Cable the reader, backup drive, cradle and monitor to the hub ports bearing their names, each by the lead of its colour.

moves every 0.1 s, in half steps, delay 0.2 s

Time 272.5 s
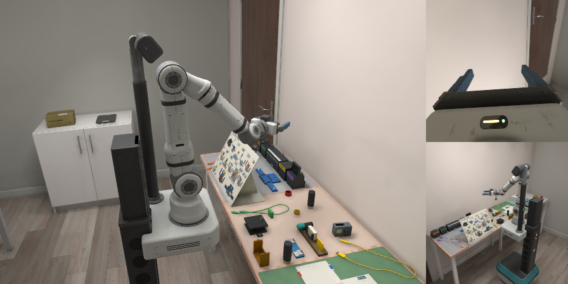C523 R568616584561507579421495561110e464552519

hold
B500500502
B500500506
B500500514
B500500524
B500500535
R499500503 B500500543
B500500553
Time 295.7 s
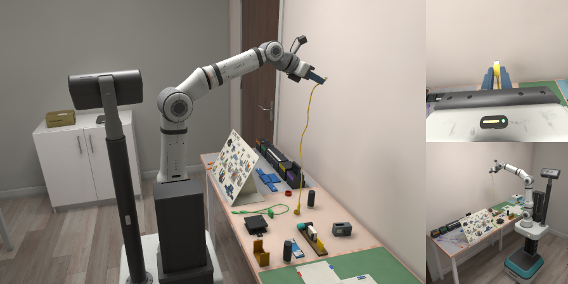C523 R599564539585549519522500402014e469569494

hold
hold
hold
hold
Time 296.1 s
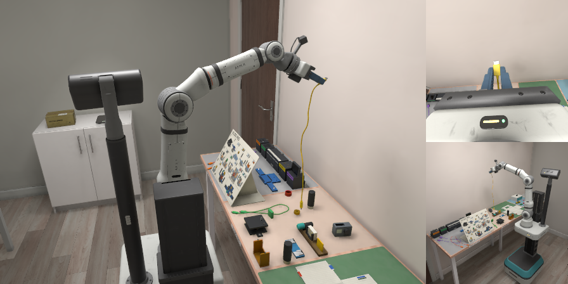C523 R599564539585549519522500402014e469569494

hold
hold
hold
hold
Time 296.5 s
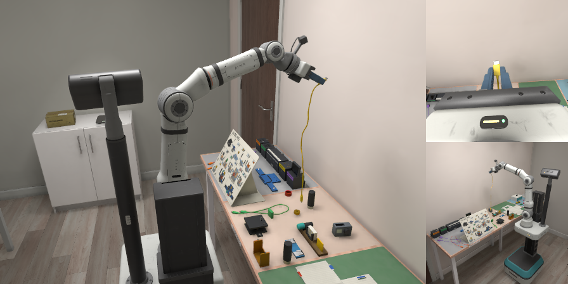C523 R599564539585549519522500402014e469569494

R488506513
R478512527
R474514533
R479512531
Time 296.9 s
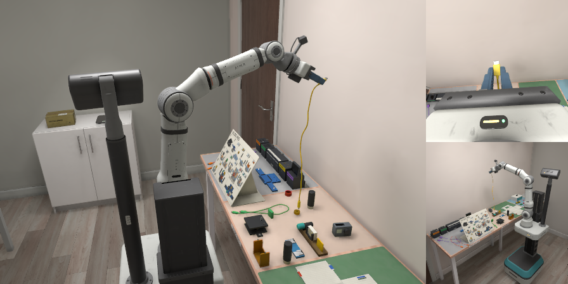C523 R598565540585549519522500402014e468569494

R488512526
R495512521
R499510515
R502506510
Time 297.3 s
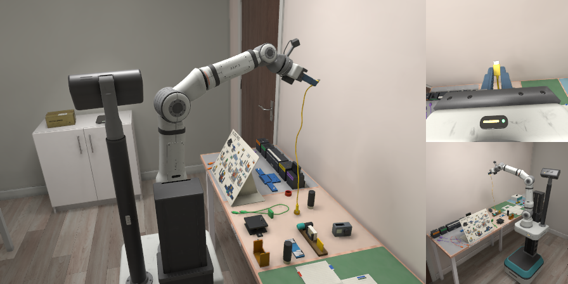C523 R595567546585549519522500402014e466568494

R500502506
hold
hold
hold
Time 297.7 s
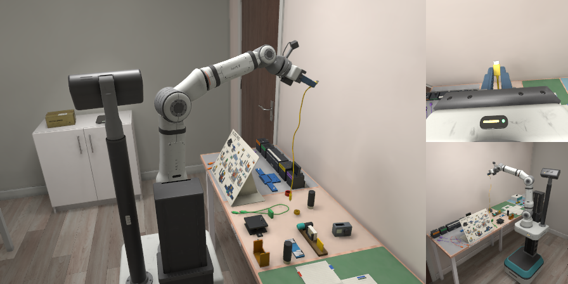C523 R595569548585549519522500402014e467569494

hold
hold
hold
B501500500
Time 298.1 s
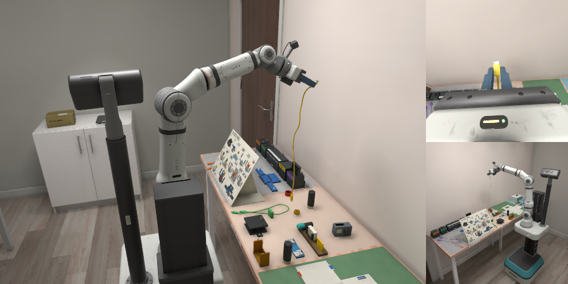C523 R595568548585549519522500402014e467569494

B507500500
B516500500
B527500500
B536500500
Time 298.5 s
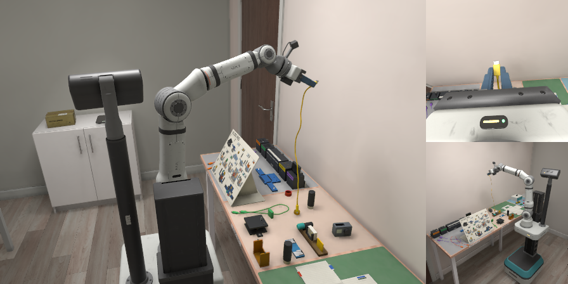C523 R594568549585549520522500403014e466568497

B544500501
B550500501
B554500501
B555500501
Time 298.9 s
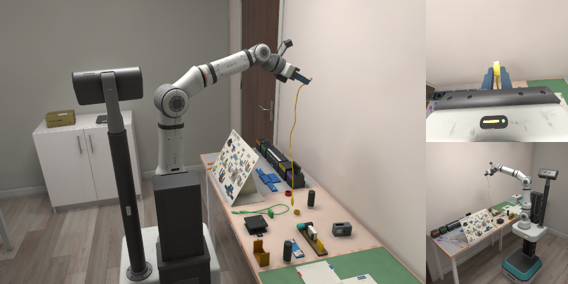C523 R591568562585549519522500402014e464569508

B554500501
B550500502
B544500502
B536500502
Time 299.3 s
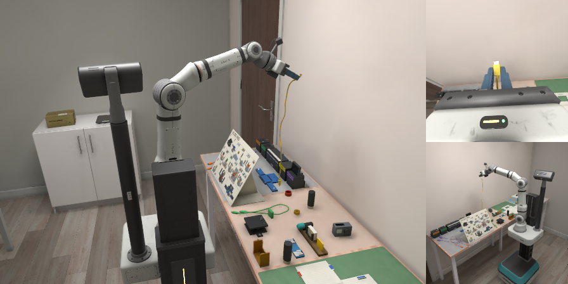C523 R586568586585549519522500402014e458569534

B527500502
B516500502
hold
hold
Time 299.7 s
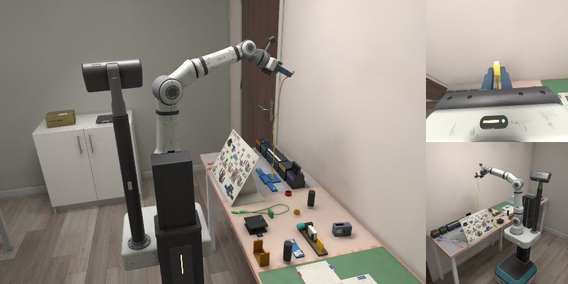C523 R583569600585549519522500402014e456569546

hold
hold
B500500500
hold
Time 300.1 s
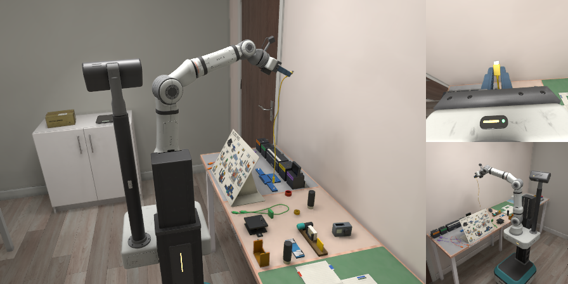C523 R583568600585549519522500402014e456569546

hold
hold
hold
hold
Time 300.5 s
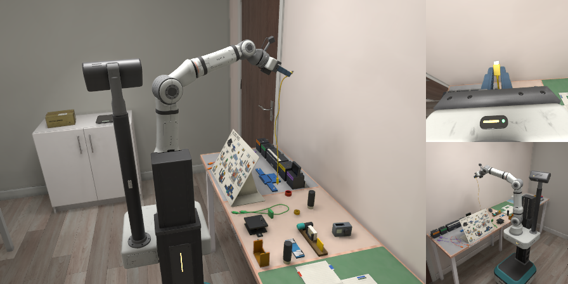C523 R583568600585549519522500402014e456569546

hold
hold
hold
hold
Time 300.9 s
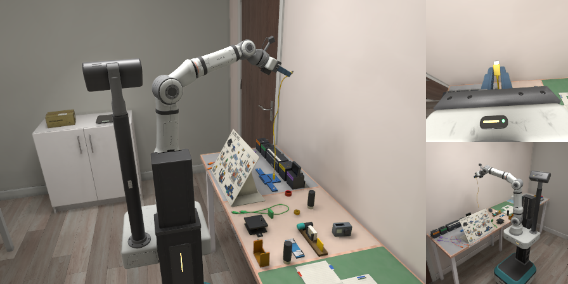C523 R583568600585549519522500402014e456569546

hold
hold
hold
hold
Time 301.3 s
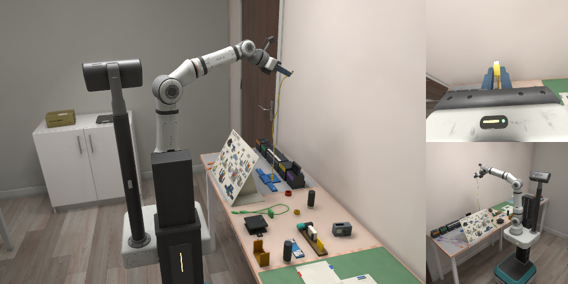C523 R583568600585549519522500402014e456569546

hold
hold
hold
hold
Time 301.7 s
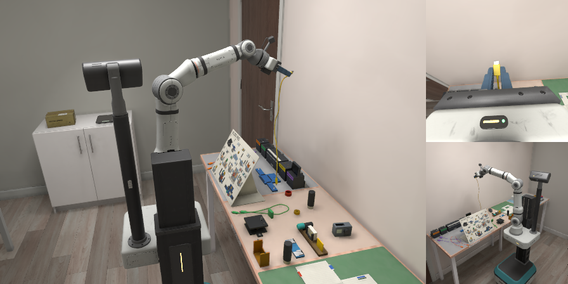C523 R583568600585549519522500402014e456569546

hold
hold
R500502500
R500510500
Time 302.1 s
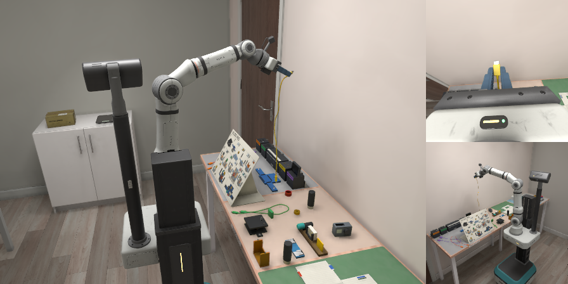C523 R583568600585549519522500402014e456569546

R500522500
R500544500
R501566502499500503500
R501584508498500507500
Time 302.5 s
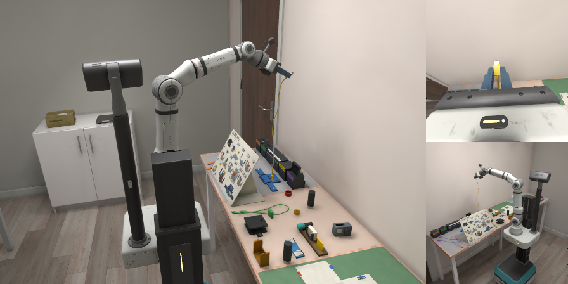C523 R583571600585549519522500402014e454568545

R501592515498500511500
R502596523497500514500
R500598530495500517500
R500598540496500518500
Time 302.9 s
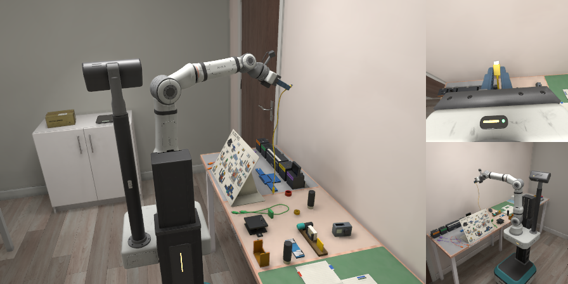C523 R583589602583553519522500402014e455568546

R498594547495500521500
R499590556495500521500
R500588559495500521500
R500586566495500521500
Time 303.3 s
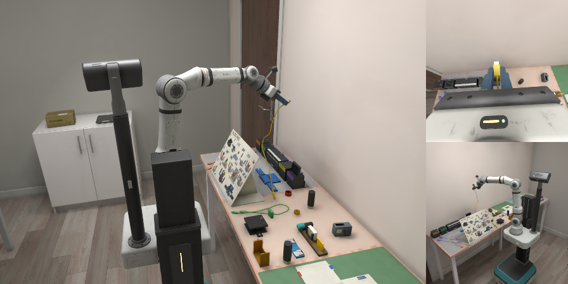C523 R583606609576563517522500402014e460569549

R499586566496500523500
R495584570496498523500
R494582570495498521500
R492580571495500521500
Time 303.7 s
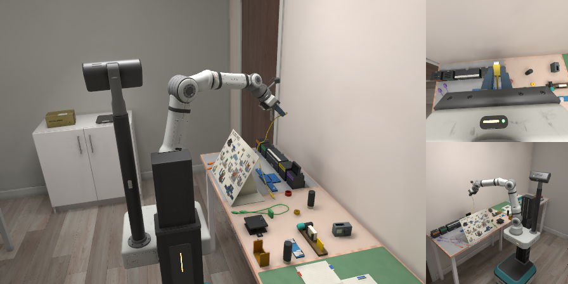C523 R584626624564575514522500402014e473573561

R489580570495500521500
R487580571496500523500
R483580570495500521500
R481580571497500520500
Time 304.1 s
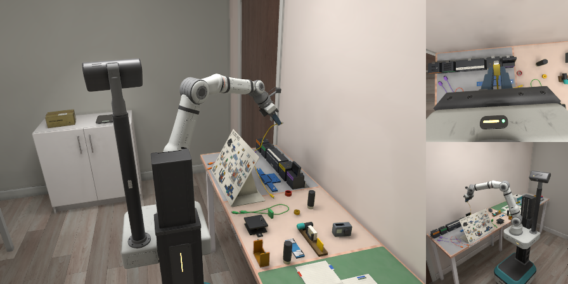C523 R582642638552585511522499402014e483578573

R478580570497500520500
R480578569497500520500
R481580571496500518500
R483580570497498514500
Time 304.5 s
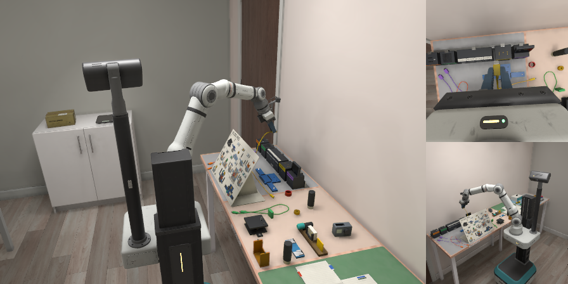C523 R579657650541591509522500402014e489584582

R482580568498498511500
R482578568
R483578570499500504500
R485578569
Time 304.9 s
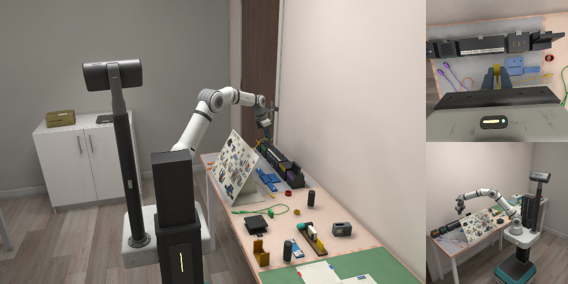C523 R575673665530595507522500403014e496595594

R485578569501500502500
R486578567
R486576562502500499500
R489572553502500495500
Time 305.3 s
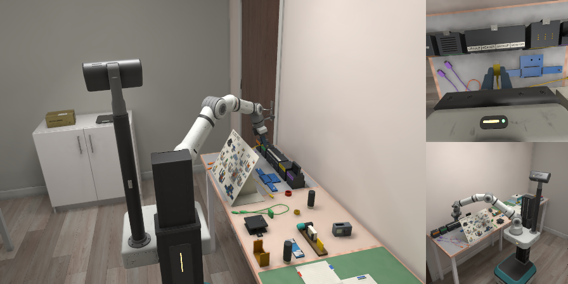C523 R572689679528596506522500403014e499607606

R490566544502500493500
R492560537503500490500
R496554529504500488500
R500542517505500483500
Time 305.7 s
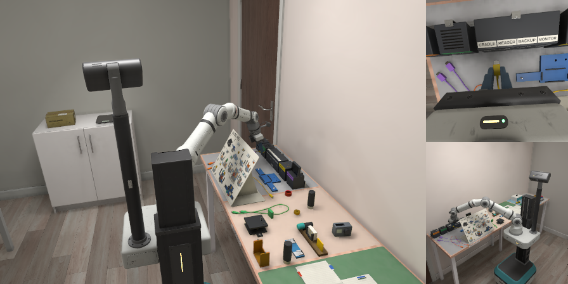C523 R570704690530595507522500402014e500619615

R500528506505500483500
R501516504503500486500
R501508502503500490500
hold
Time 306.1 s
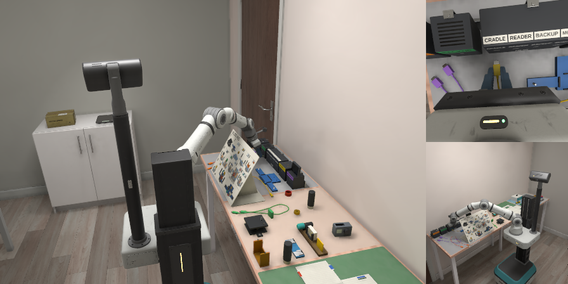C523 R569713694540591509522500402014e499622618

hold
hold
hold
hold
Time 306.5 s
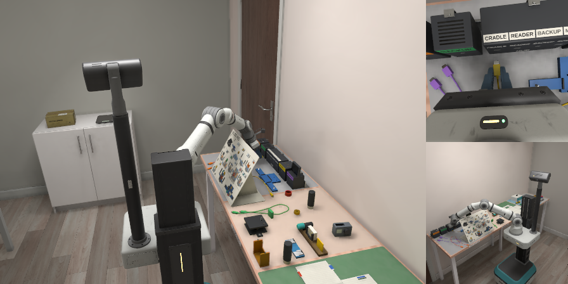C523 R569714695544589510522500402014e498622619

hold
hold
R504500501
R510500498
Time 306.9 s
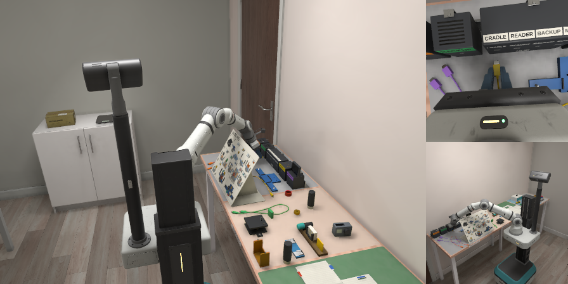C523 R569714695543589510522500402014e498622619

R516498498
R521496499
R520496501
R518498502
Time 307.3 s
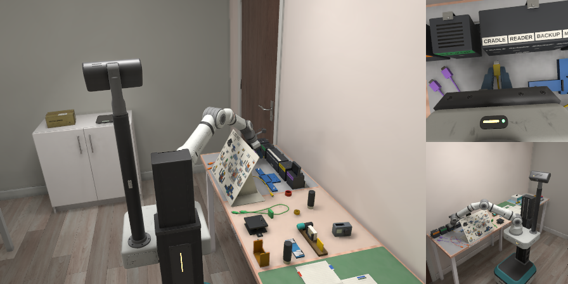C523 R571714695543590510522500402014e499623618

R514498503
R511498502
R510500503
R509500501
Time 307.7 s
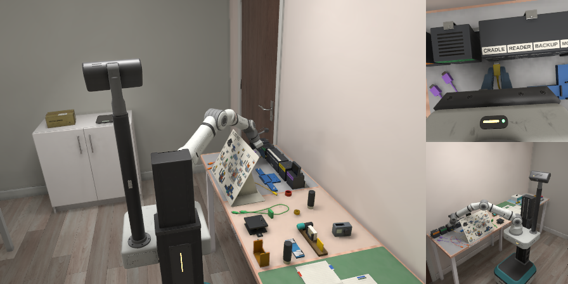C523 R575714695543590510522500402014e501625619

R511500502
R513500502
R513502502499500498500
hold
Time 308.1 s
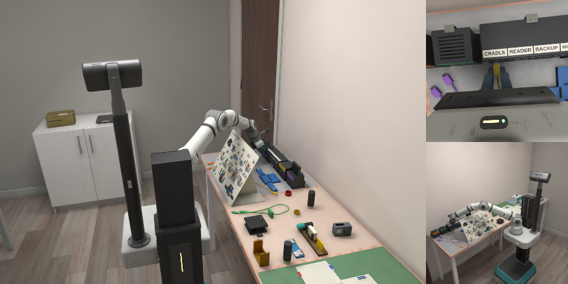C523 R576714695543590510522500402014e501626619

hold
hold
R513502502
R518502504502500495500
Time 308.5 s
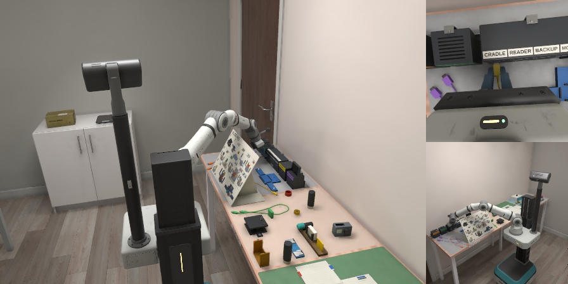C523 R576714695543590509522500402014e502627619

R525502506
R534502507504500492500
R539502509503500490500
R539502507
R534502507
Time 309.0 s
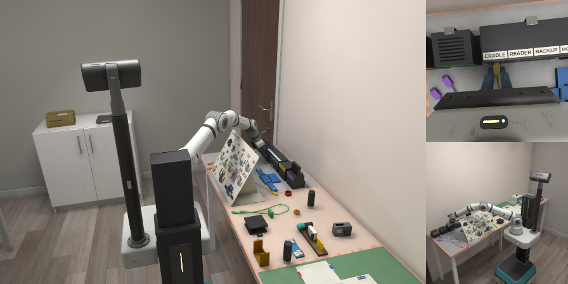C523 R577714696543590509522500402015e502629620

R530502506504500492500
R518502504502500495500
R506502500503500497500
R502500499502500499500
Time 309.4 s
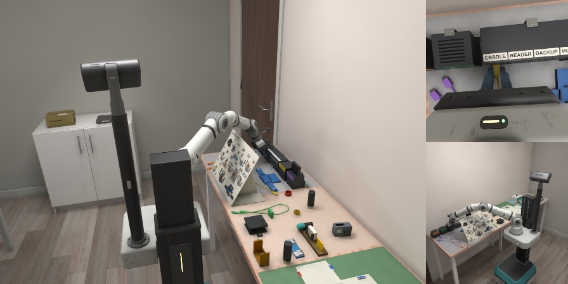C523 R577714696544590509522499402014e502628619

R497500499
hold
hold
R497500499500500500512
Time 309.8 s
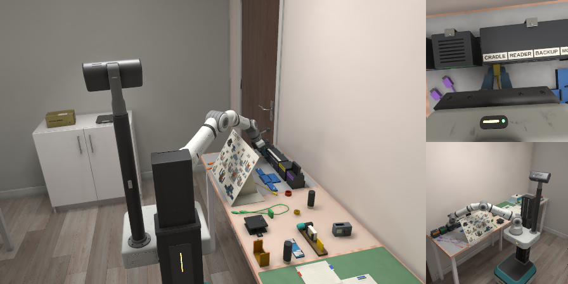C523 R577714696544589510522500402014e502627619

hold
hold
hold
hold
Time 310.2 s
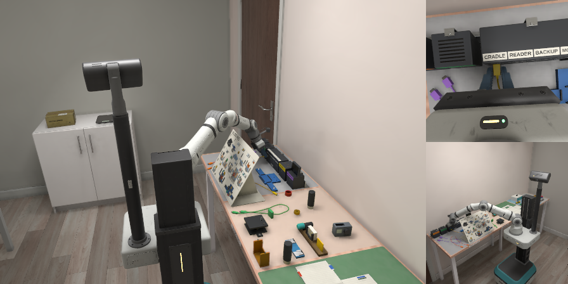C523 R577714695544589510522500402023e502627619

R497496499
R492490496
R487480488500504500500
R484474478500510500497
R486476461500518500500
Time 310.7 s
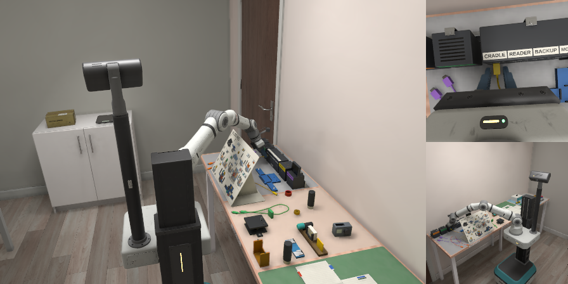C523 R576713695544589510522500402026e501626619

R490480442500524500500
R494484425499530503500
R497488416499534503500
R500494406500536500500
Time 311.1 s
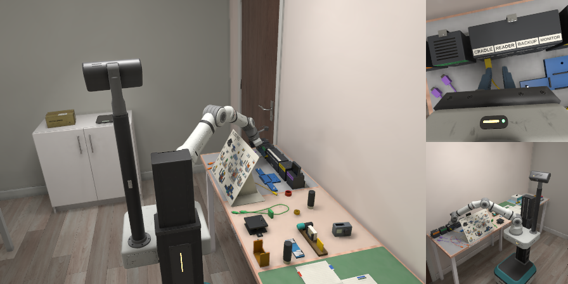C523 R573708686545589504509500400023e498615614

R502498399500538500500
R504498392498540501500
R504500392498540501500
R504500392498540501500
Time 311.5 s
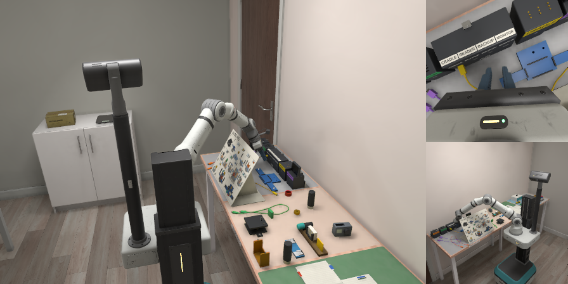C523 R573707667544590493483501401023e498607606

R504500392500540500500
R504500392500540500500
R502500393498540501500
R502502395498540501500
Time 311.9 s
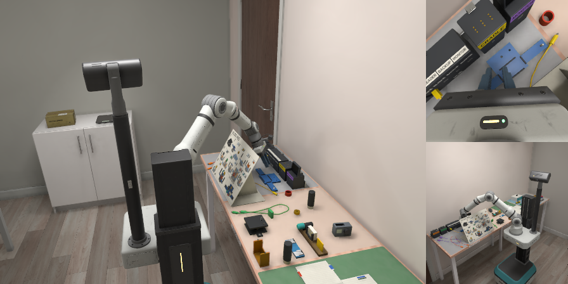C523 R574707648540590482459500409023e499602600

R503504397500540500500
R501508397500540500500
R501508402498538501500
R500514411498534501500
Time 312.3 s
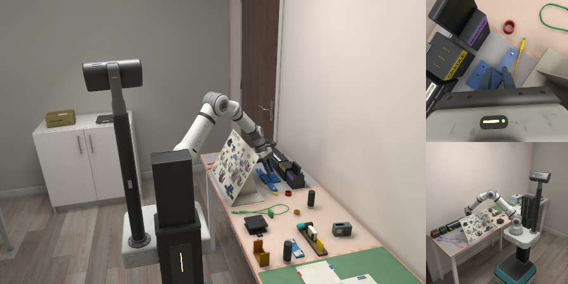C523 R574708623533590471433501426023e502596591

R500516423500530500500
R499516445500522500500
R499514467500514500500
R499510485498508501500
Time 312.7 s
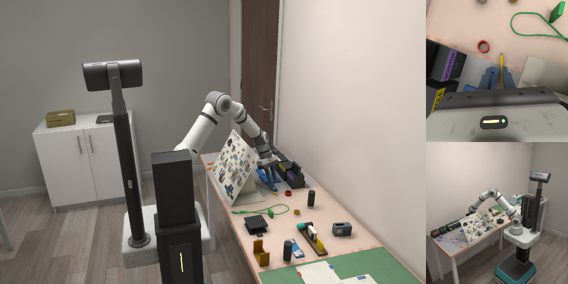C523 R574710608526590465419500442023e504595586

hold
R500500500500500500500
hold
hold
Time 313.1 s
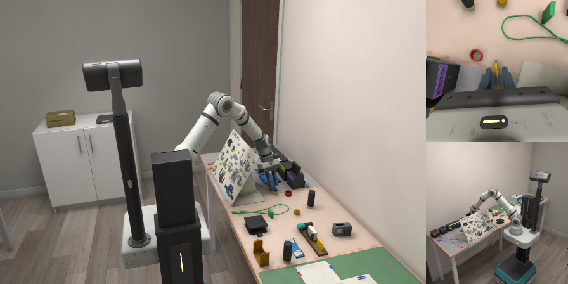C523 R574712603523590462415500448023e506596585

R502504499
R504512499
R505524496
R506534494
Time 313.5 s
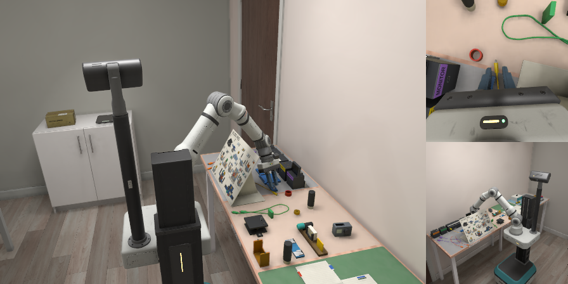C523 R574713603523590463415500447023e506596585

R505538492
R504534494
R503528497
R502520499
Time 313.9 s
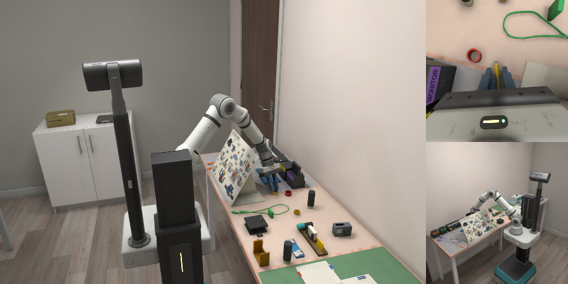C523 R575720602523590463415500447023e510600587

R500514500
R500508500
hold
hold
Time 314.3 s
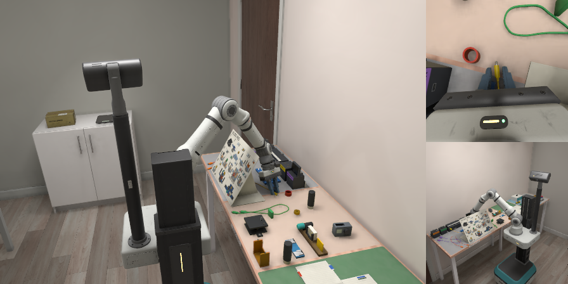C523 R575723602523590463415500447023e511602588

R500504500500500500477
hold
hold
hold
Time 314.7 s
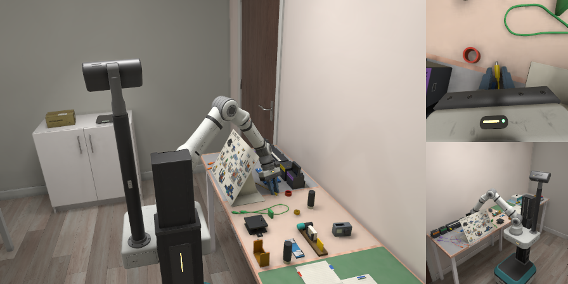C523 R576723602524590463415501447012e511602588

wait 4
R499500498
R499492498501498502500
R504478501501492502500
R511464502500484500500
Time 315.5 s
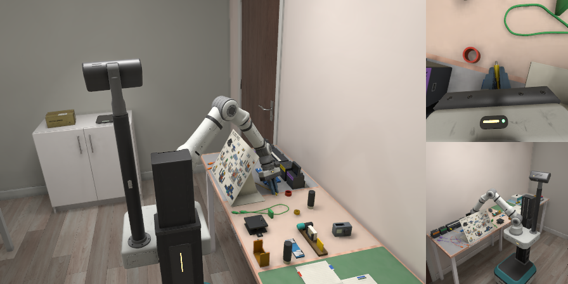C523 R576723602523590463415500447011e511601587

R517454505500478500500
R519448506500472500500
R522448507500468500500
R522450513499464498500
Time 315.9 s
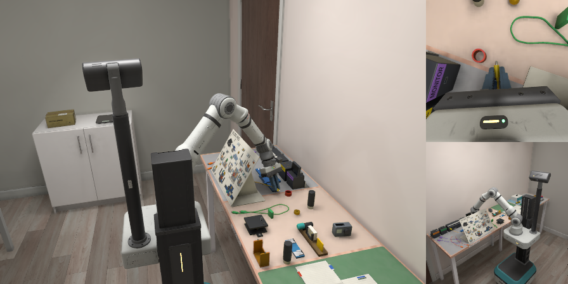C523 R578714602528590467424500435012e507596584

R520458520499462498500
R517466528500460500500
R513474536500460500500
R509482543500460500500
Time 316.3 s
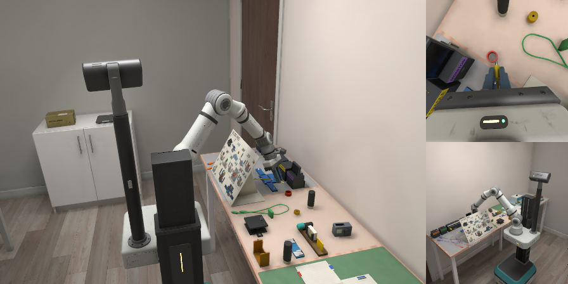C523 R582706606536590475444500417011e503592581

R505492554500460500500
R502500559500460500500
R499506562502460499500
R496506565502460499500
